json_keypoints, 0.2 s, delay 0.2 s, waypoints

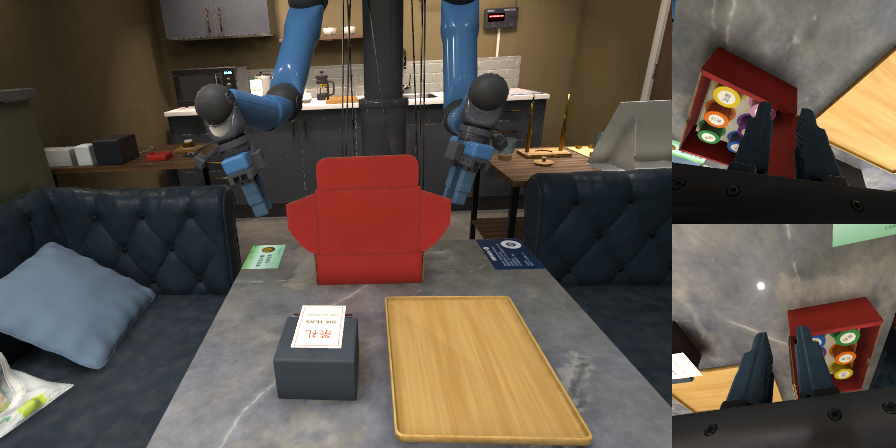R 631 -253 941, -2 29 -96, -100 -7 0, 24. L 545 155 931, 11 -26 -96, 91 41 -1, 24. Base. Camera 1431 4 1226, -92 -12 -37, -11 99 -5
{"right": {"points": [633.9, -288.4, 1055.8, 653.4, -251.6, 941.1, 609.5, -254.6, 941.1]}, "left": {"points": [532.4, 186.3, 1045.9, 565.5, 164.0, 930.6, 525.0, 145.7, 931.1]}, "base": [0.0, 0.0, 0.000]}

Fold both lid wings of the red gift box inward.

{"right": {"points": [633.1, -287.8, 1055.9, 653.5, -251.7, 941.1, 609.5, -254.5, 940.9]}, "left": {"points": [583.2, 219.0, 1054.2, 609.4, 187.5, 939.3, 565.5, 181.2, 939.5]}, "base": [-0.5, -0.6, 0.000]}
